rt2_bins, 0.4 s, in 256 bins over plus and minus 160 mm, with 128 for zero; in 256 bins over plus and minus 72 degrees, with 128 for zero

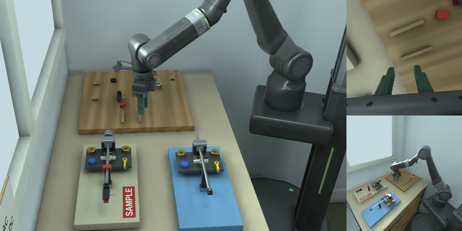R 535 312 86, -1 0 -100, 7 -100 0, 37. Base. Camera 162 1512 888, 18 -81 -55, -97 -24 4

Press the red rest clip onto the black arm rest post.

0 192 81 108 128 128 118 170 128 128 128
